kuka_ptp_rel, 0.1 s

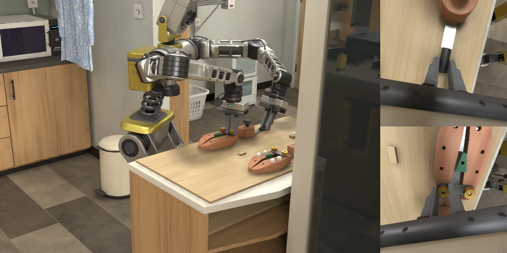R joints 111 48 -117 120 -83 74 168, 375 -181 62, 0 0 -100, -99 17 0, 20. L joints 92 23 -106 81 -62 65 -70, 458 22 25, -20 -37 -91, -88 48 0, 17. Torso joints 376. Base. Camera 897 -1921 712, -35 88 -33, 93 37 1

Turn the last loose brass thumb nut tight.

R: PTP_REL {A1 -0.67, A2 0.22, A3 0.80, A4 0.01, A5 -0.30, A6 0.52, A7 -11.26}
R: GRIP(34.7)
L: GRIP(11.8)
